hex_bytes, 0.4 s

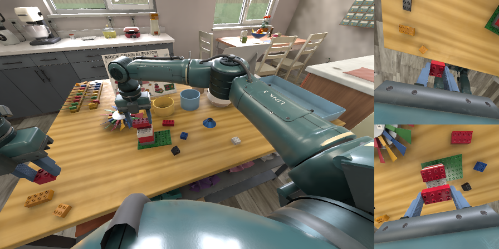R -189 353 385, 1 100 -1, 98 -1 21, 63. L -344 298 141, -1 100 0, 93 1 37, 30. Base. Head -20 44. Camera 1298, 0 69 72, 100 0 0

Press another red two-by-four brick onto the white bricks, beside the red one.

8057D881780080080084F800800800800800800FFF800800800800800
